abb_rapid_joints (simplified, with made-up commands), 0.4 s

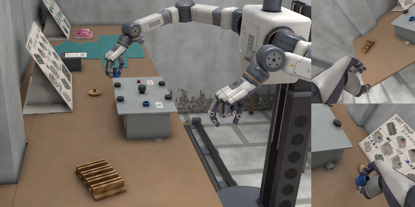R joints 88 58 -99 85 92 -42 -3, 638 -319 87, 0 0 -100, 88 48 0, 28, tips 15 24 124, 24 68 125, 6 66 125, -10 41 57, -22 41 52. L joints 105 111 -89 124 85 -69 14, 379 481 219, 0 0 -100, -100 0 0, 42, tips 15 -18 124, 24 -76 126, 7 -75 126, -10 -40 66, -22 -40 59. Torso joints 654. Base. Camera 792 1525 752, -17 -90 -40, -98 18 3
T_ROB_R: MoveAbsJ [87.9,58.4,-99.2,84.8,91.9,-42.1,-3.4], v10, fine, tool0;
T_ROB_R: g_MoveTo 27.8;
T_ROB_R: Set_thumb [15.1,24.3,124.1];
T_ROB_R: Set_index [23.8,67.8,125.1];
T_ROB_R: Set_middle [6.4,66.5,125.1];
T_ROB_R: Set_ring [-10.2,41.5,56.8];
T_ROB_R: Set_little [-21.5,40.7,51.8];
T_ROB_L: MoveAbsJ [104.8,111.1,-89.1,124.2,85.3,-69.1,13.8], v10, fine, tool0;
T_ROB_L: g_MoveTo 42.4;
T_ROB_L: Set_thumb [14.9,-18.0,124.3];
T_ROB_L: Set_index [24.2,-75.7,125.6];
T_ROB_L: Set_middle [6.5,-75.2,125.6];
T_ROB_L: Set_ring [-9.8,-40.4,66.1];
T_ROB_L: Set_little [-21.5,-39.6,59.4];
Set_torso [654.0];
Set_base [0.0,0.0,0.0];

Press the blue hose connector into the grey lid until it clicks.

T_ROB_R: MoveAbsJ [94.3,54.3,-99.0,94.8,83.0,-48.4,15.2], v300, fine, tool0;
T_ROB_R: g_MoveTo 12.3;
T_ROB_R: Set_thumb [17.7,53.5,114.0];
T_ROB_R: Set_index [21.8,52.8,120.2];
T_ROB_R: Set_middle [5.4,52.6,119.1];
T_ROB_R: Set_ring [-10.2,42.6,55.7];
T_ROB_R: Set_little [-21.5,41.7,50.8];
T_ROB_L: MoveAbsJ [104.8,111.0,-89.1,124.2,85.3,-69.1,13.8], v10, fine, tool0;
T_ROB_L: g_MoveTo 42.3;
T_ROB_L: Set_thumb [14.9,-17.8,124.3];
T_ROB_L: Set_index [24.2,-75.5,125.6];
T_ROB_L: Set_middle [6.5,-75.7,125.6];
T_ROB_L: Set_ring [-9.8,-39.8,65.4];
T_ROB_L: Set_little [-21.4,-39.6,58.7];
